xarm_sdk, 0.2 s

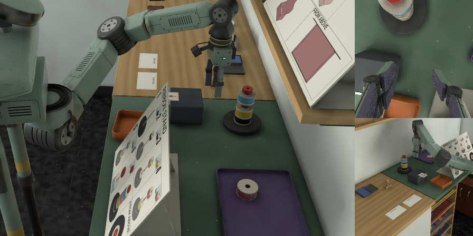R 720 90 185, 0 0 -100, 0 -100 0, 58. Base. Camera 339 -1027 910, 19 79 -59, 98 -19 5
arm.set_servo_cartesian([719.8, 90.2, 184.9, -180.0, -0.1, 0.0])
arm.set_gripper_position(410)
base.move(0.0, 0.0, 0.0)

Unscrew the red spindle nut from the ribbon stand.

arm.set_servo_cartesian([730.3, 93.6, 186.9, -180.0, -0.1, 4.0])
base.move(0.1, -0.1, 0.0)
